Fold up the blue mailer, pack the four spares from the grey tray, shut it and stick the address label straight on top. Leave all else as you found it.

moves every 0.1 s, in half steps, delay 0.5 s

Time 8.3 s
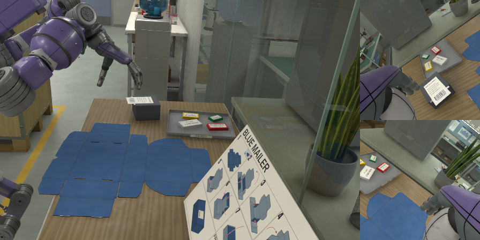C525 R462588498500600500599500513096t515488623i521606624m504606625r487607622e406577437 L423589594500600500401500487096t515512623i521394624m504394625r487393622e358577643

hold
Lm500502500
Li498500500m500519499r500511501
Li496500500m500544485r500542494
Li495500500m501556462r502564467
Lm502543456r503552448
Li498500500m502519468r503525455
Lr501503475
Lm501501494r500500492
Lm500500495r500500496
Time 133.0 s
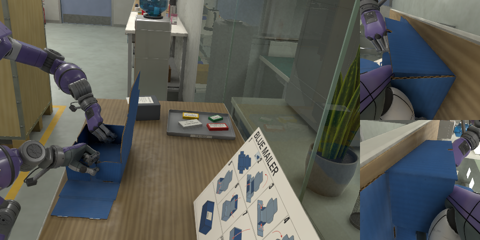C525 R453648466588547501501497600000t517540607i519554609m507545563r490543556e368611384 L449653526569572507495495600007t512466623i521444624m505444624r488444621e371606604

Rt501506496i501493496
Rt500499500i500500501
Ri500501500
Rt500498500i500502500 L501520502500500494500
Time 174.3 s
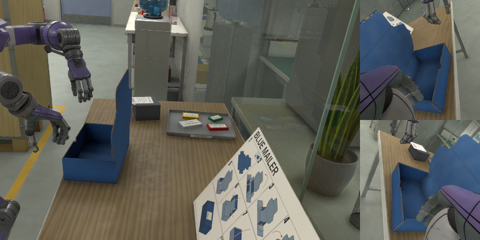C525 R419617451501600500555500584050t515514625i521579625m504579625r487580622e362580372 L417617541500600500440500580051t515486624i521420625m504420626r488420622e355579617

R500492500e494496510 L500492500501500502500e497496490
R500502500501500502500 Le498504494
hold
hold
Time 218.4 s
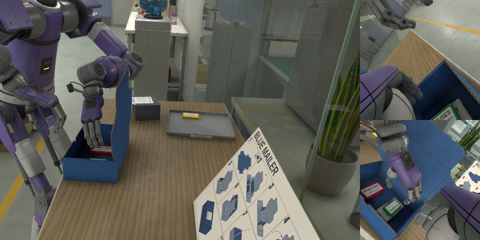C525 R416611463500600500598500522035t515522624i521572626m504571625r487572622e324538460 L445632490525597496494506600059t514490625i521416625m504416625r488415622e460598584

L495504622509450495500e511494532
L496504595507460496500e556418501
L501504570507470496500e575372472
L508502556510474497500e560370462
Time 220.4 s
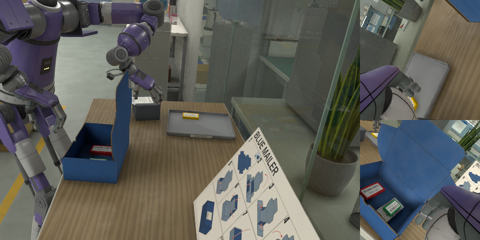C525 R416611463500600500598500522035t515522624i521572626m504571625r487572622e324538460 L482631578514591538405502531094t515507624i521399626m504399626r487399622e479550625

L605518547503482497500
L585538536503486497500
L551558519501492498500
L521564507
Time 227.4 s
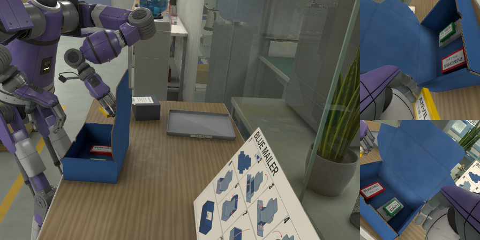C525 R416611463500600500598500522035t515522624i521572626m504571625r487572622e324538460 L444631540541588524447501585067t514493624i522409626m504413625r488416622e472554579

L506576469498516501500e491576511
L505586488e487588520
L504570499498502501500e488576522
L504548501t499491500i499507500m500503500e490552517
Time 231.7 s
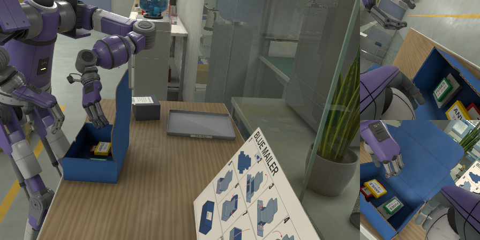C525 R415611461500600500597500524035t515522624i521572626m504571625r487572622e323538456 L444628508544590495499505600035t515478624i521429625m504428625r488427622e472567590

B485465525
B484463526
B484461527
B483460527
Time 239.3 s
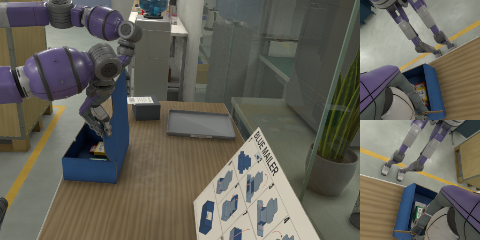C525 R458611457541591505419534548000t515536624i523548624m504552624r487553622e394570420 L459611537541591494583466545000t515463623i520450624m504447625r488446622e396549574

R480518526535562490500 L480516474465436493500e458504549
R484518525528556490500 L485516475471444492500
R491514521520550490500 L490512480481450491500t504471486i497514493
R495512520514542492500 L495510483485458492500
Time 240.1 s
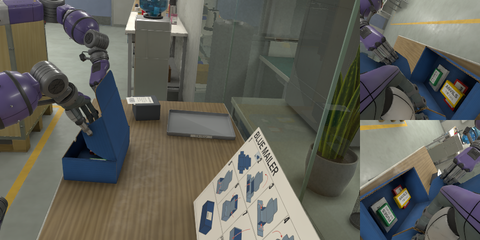C525 R445615467547588499497502600000t515537623i520548625m504551624r487553622e372587397 L446615527546589499506498600000t515462623i523451624m504448625r488445622e378547600

R474540497497496461500 L474538505501502460500
R472548496494492456500 L471546508504506455500t504473487i498516491m500510494r500507497
R473550493491492455500 L474546510503506453500
R477548494492492457500 L480542510505506457500
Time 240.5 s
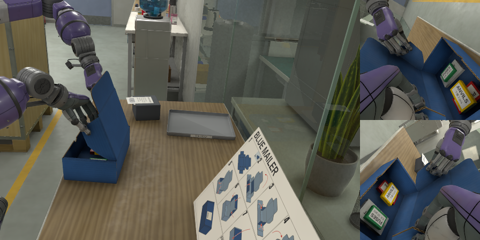C525 R444616470550586496517495598000t515537623i520549625m504551624r487553622e369590396 L445617525551586502487505599000t515461623i521450624m504447625r488445622e377545601

R484544494494494462500 L484540509504504463500
R491532496494496473500 L491528507503502472500
Li496515493r501507496
R501508498
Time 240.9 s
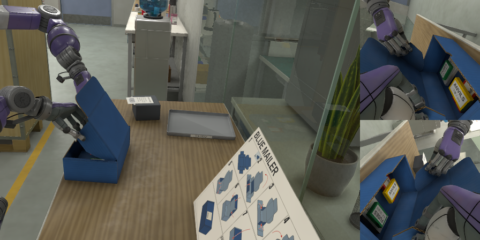C525 R439622470570571496514492599000t515537623i520549625m504551624r487553622e357595391 L440623525570571501491507599000t515461623i521449624m504447625r488446621e369565608

hold
hold
hold
Rt503516495i500490496m500496498r501496498 Lt502477490i496512494m502509495
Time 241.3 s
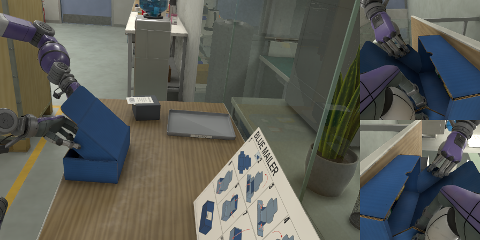C525 R435629469585552497507493599000t515538623i520549625m504551624r487553622e346602390 L436630526585552500496507600000t515461623i523450624m502448624r487446622e359581610

Rt501500500i500499500m500499500r500499500 Lt502480492i496510495m502508496r501506497
Rt500499500i500501500m500501500r500501500 Lt501483494m502507496
Rt500499500i499501500m500502500r500502500 Lt501485494i498509495
Rt500498499i500504500m500502499r500502499 Lt501486495i499508496m501506497
Ri500502499m500503499r500503499
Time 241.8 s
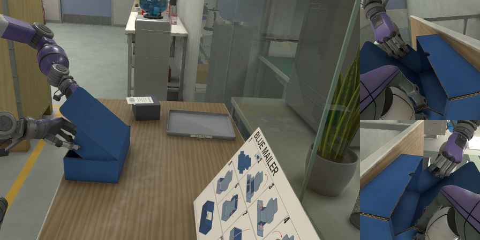C525 R435630469586550497507494600000t515538623i520549625m504551624r487553622e345602391 L436630526586551500497506600000t515461623i524450624m502448624r487446621e358582610

Rt500491500i500514500m500510500r500509499 Lt501487496i501507497
Rt500487501i500518500m500515501r501511500 Lt502488496
Rt500487501i500517500m500515501r501515500 Lm500505497
Rt501493501i500510500 Lt501488496
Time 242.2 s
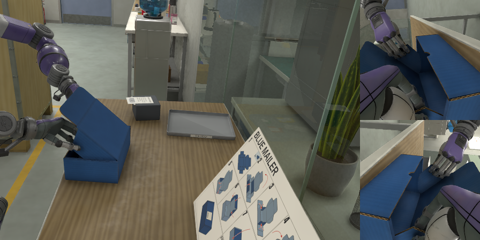C525 R435630469586550497507494600002t514535623i521552626m504554625r487556622e345603391 L436630526586551500496506600000t515462623i520450624m504447625r487446621e358582610

Rr500506500
hold
Rm500501500
hold
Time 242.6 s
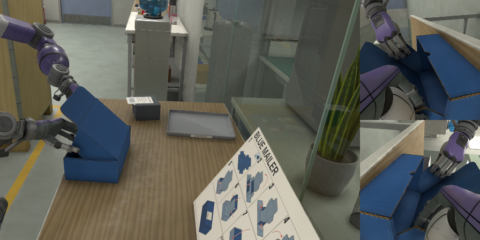C525 R435630469586550497507494600025t514526624i521566625m504565625r487565622e345603391 L437630526586550500496506600000t515462623i521450624m504447625r487446621e358582610

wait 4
R492490502
R478476502
R463462502498500501500
R455454502494496500500
R456448500479488500500 Lt501489496i499506497
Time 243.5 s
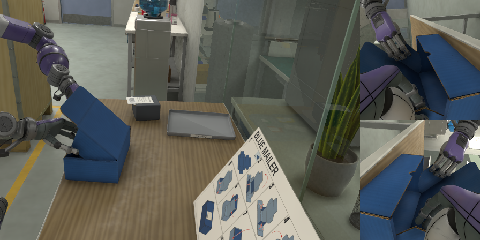C525 R435630469587550497507494600036t515521624i521572625m504572625r487573622e345603391 L437630526586550500496506600000t515462623i521450624m504447624r487446621e358582610

R469450494461478501500
R483456490444470501500
R490460486434464502500
R492462486428460502500 Lt501489497
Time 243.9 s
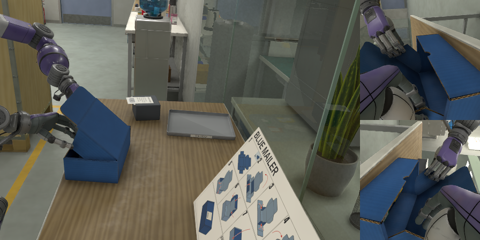C525 R430624469586550497507494600036t515521624i521572625m504572625r487573622e343601389 L437630526586550500496506600000t515462623i521450624m504447624r487446621e358582610

R492460486428458502500 Lr502507497
R492460488428460504500
R492460488428460502500
R497466503430460501500 Lt501494498i499503499m500503499r500503498
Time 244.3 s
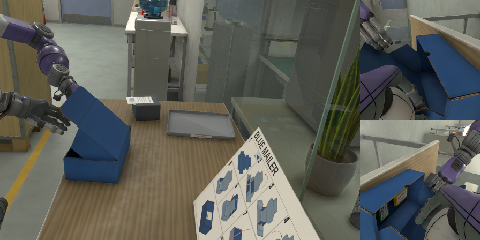C525 R424615468587549496491524597036t515521624i521572625m504572625r487573622e349590384 L437630526586550500496506600000t515462623i521450624m504447624r487446621e358582610

R501472527432462503500 Lt500500499i500501500m500501500r499500500
R507484562436466501500 Lt500501500i500499500m500499500r499499500
R513494596444470501500e617476633 Lt500502500i501498500m500498500r500498500
R514500615459478501500e602462640 Lt500502500m500497499r500498500
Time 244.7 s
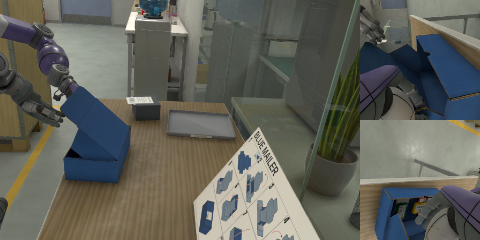C525 R422606465588547497464571561036t515521624i521572625m504572625r487573622e365578387 L437630526586550500496506600000t515462624i521450624m504447624r488446621e358582610

R513502611475488501500e575450620 Lt500503500i500497500m500497500r500497500
R509504591489494499500e546464595 L492490500t500509500i500489500m500490500r500491500
R504504567e525486568 L477478500t500514501i500483501m500485501r500485500
R502502543i500495500m500495500r500495500e513498538 L466462512t501505500i500492501m500494500r500494500
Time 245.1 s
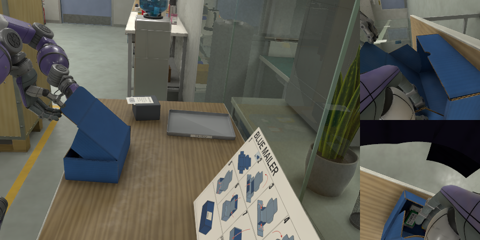C525 R423602472588547499454587519036t515521624i521572625m504572625r487573622e380574399 L437630526586550500496506600001t514464624i521448624m504446625r487445622e358582610

R499504519502500499500 L464458533t501506500i500492501m500493500r500494500
R499504504501500498500i500495500m500495500r500495500 L475460559499498502500t500508500i500491500m500492500r500492500
Ri500495500m500495500r500495500 L495470585497496505500t500515500i500485500m500485500r500488500
R500502500501500498500i500495500m500495500r500495500 L515478583490488515500t500518500i500482500m500483500r501486500
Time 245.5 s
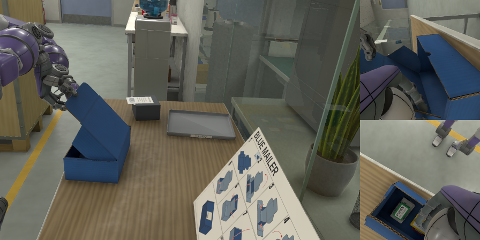C525 R425602493588547498453588500036t516521624i521572625m504572625r487573622e396566424 L436629526586550500496507600014t514470624i521442624m504439625r487438622e358582610

R500502500i500495500m500495500r500495500 L529478560482476532500t500514500i500485500m500485500r500485500
R498504501499500496500i500495500m500495500r500495500 L537476527473466545500r500489500
Rt499501500i500495500m500495500r500495500 L542476509468460555500
R498504501499500498500i500495500m500495500r500495500 L542480501464456558500
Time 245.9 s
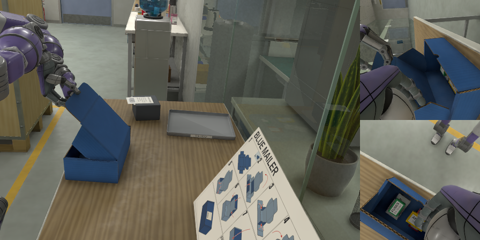C525 R425603497589546498454589501032t516520624i521567625m504567625r487568622e398566430 L430621534586551500495507600036t515480624i521428625m504428625r487427622e350574616

R500502500501500498500i500495500m500495500r500495500 L542480501465456560500e553468481
Ri500495500m500495500r500495500 L542480501463454560500
R500502500499500496500i500495500m500495500r500495500 L544478502464456558500
R498504501t500504500i500496500r500494500 L544482502463456560500
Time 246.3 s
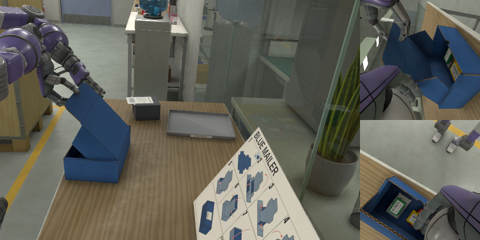C525 R425603497590544498456590500026t516520625i521561625m504561625r487561622e398566430 L435617545571570506474518595069t515495624i521411625m504411625r487411622e347565619

R498504501499500498500t500509499i500498499m500500499 L545482504463456560500
R498502501501500498500t500515497i500496497m500499498 L543484498463456560500
Rt501520495i500494496m500498498 L543488490462454558500
L545494475464454558500
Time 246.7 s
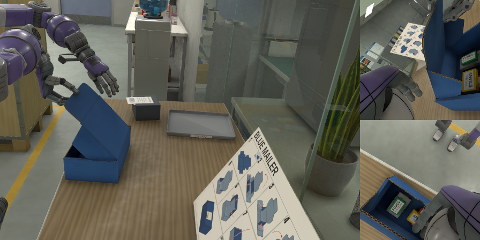C525 R425603497590543498457591501020t515520625i521555626m504555626r487555622e398567430 L442614546535594502439522576071t515496624i521411625m504410625r487410622e358559615

Rt501512497i499495499m500496499r500497500 L547502460464456558500e563504443
Ri499494499 L547508445464456558500e570508430
Rm500497500 L547512437466456557500e566516423
Rt501512497i500492498m500496500r501497498 L546514429464456558500e562524416
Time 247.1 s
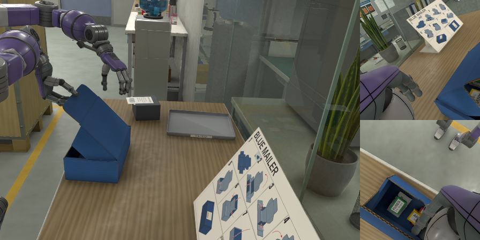C525 R424604497591540498460591501008t516528624i521550624m504553624r487550622e398567430 L450610545496598480413506548071t515496624i521411625m504410625r487410622e368557609

R502502499i500491497r501496498 L546518427464456558500
Rt501514496m501496499r501497499 L540522428469458550500
Rt501516496i499492497r500499500 L532530431473464543500
Rt501516495 L522542429480472531500
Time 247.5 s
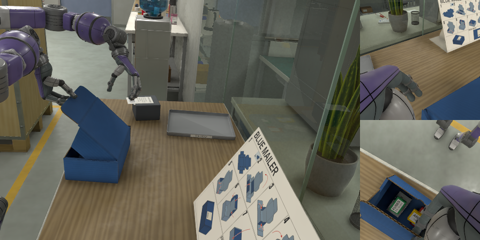C525 R424604497591540498460591501000t516534623i520548624m504550623r487549622e398567430 L458610535468581451405476521071t515496624i521411625m504410625r487410622e381558598

L509554429488484516500
L499566430494492502500
L493574431496496495500
L488566443499498498500
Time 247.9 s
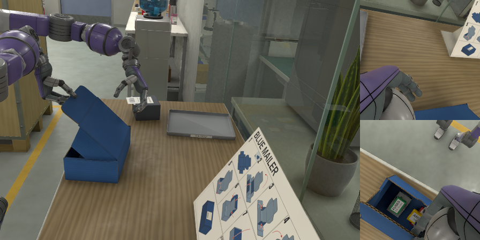C525 R424604497591540498460591501000t516532623i521546624m504547624r488547621e398567430 L466613519461551424418444505071t515496624i521411625m504410625r487410622e393564580

L485548461501500510500
L486526481500500515500
L492512494501500510500
hold
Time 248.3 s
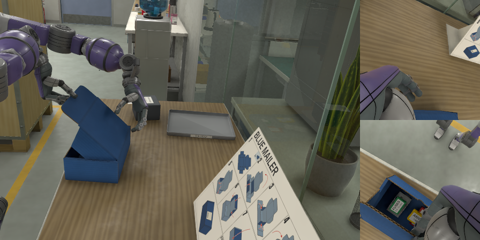C525 R424604497591540498460591501000t516533624i521546624m505547624r487547622e398567430 L468624504464541416423436502071t515496624i521411625m504410625r487410622e396572568

hold
hold
hold
hold
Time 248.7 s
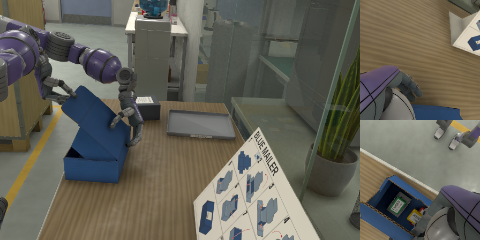C525 R424604497591540498460591501000t516533624i521546624m505547624r487547622e398567430 L465633497462538416427431502071t515496624i521411625m504410625r487410622e396578562

L501502502
Rt501517495r500501500
Lr500501500
Ri499492497r501498499
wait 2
R501508498499498490500
R499514496498498480500
R496526495500500469500t502517494r499500500
R497534497499500461500
R499542496498500455500 Lr499501500
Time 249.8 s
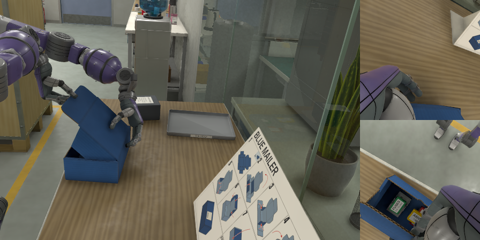C525 R424604497591540498460591501000t516533624i522546624m505547624r488547621e398567430 L465633497462538416427431501071t515496624i521411625m504410625r488410622e396578561

R501546498499500452500
R506548500499500452500t501517495m500499500r501498499 Lr498504500
R513548501500500454500 L499504498
R518546499498500457500 Lr498506500
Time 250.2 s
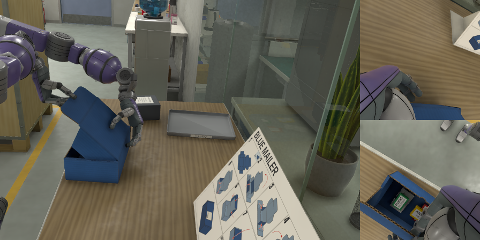C525 R424606497596529499471596500000t516532624i522545624m505547624r488546621e398569430 L465633497462538416427431501071t515496624i521411625m504410625r488410622e396578561

R521542500499500461500t501518494 Lr498507500
R521536500499500467500e490538515 Lr498507501
R521530500501498473500e485542504 Lt499499500r498507501
R518522499499498482500e485536498 Lr498508501
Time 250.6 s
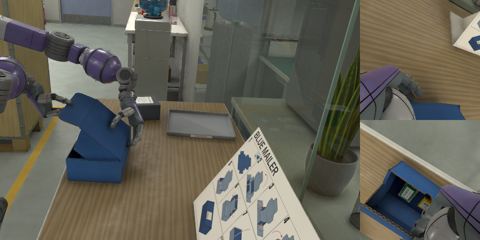C525 R423612496600497499503600500000t517531624i522544623m505546624r487546621e397576433 L465632497462539416427432501071t515496624i521411625m504410625r488406621e396578561

R515516500498500486500e489526497 Lt498498500e502494501
R510508499 Lt497498500r498508501
Lr499509501
hold
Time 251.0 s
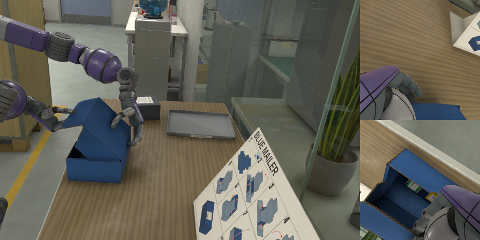C525 R425619496595469499531595500000t517532624i522545624m505546624r488546621e395584438 L466632497462539416427432501071t516497624i521411625m504410625r488407621e396578561

Lt496498500r499509500
R504500499501500504500t500512496i498493497r500499499 Lt496497501r499509500
R503494497501498518500t500504499i499498499m500499500r500499500 L493504498500496500500r499509500
R503488495501496533500t500499500i500501500m500501500r500501500 L491504498501494496500t495497500r499509500
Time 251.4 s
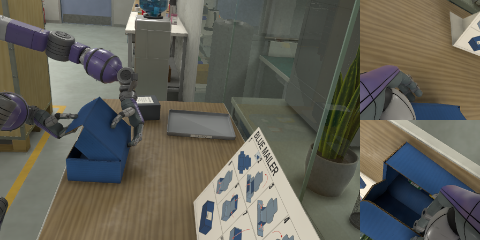C525 R427622496591459499541591499000t517533624i522546624m505547624r488546621e393589438 L466632497462539416427432501071t517497624i521411625m504410625r487408622e397577561

R503490495501496541500t500499500m500502500 L491504496500496494500t495497500r499509500
R503500497500498544500t500501500m500501500 L491506496500498494500t497497500i499502500m500501500r500503500
R501508498500500544500t501501500m500501500r500501500 L491508496500500494500t497493500i499505500m500503500r501501500
R503510497500500544500t501500499i501505501m500503500r500504500 L491508496502500493500t497492500
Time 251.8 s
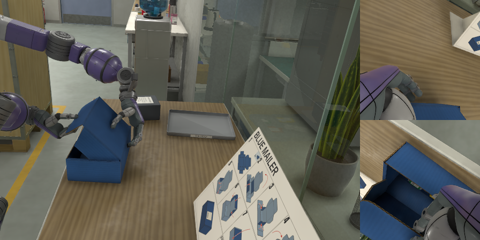C525 R427623496592460499540592499000t517533624i522546624m505547625r488547621e393589438 L466632497462539416427432501071t517497624i521411625m504410625r487409622e397577561

R501510498500500546500t500495500i502515501m500513500r500513500 L493506496502500493500t495494500r501501500
R503510497500500546500t500501500i501514499m500510501r500508500 L495506495502500493500t495496500i500499500m501500500r500501500
R504508499500500546500t500496501i500519499m500512501r500511500 L495508495502500493500t494498500m500499500r500501500
R504506499498500546500t499498501i498509500m500506501r500507500 L495506497502502493500t494500500i500498500
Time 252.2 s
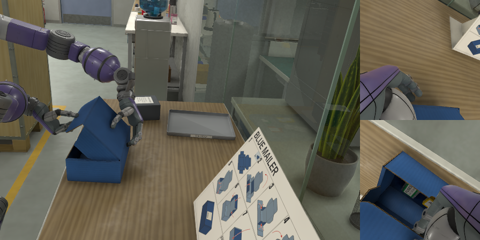C525 R427623496599485501515599500003t516528624i522546624m505548625r488548621e394585432 L465632498467539414424434500070t519496625i521411625m504410625r486410622e395577566

R502506499498500546500t499492500i498508501m499509500r500510500 L493506498502502491500i500498500m500499500
R502506499500500544500t499492500i499502501m499505500 L495508497502500491500t494501499m500499500
R502504499500500546500t499489500i500504501m500506500r500507500 L493508498502500491500
R504506499500500544500t499490500i500503500m500504500 L493508496502500491500t494502500i500499500
